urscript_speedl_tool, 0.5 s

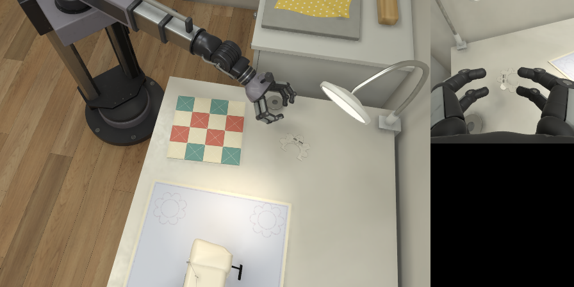R 203 939 544, 73 45 -51, -57 0 -82, 48, tips 18 -32 131, 18 32 132, -18 32 132, -18 -32 132. Camera 1060, -1 91 42, 100 1 0

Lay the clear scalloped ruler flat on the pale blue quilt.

speedl(in_tool([-0.094, 0.000, 0.045, 0.00, -0.02, 0.00]), a=5)
rq_move(157)
set_thumb([0.000, 0.000, 0.000])
set_index([0.000, 0.000, 0.000])
set_middle([0.000, 0.000, 0.000])
set_ring([0.000, 0.000, 0.000])
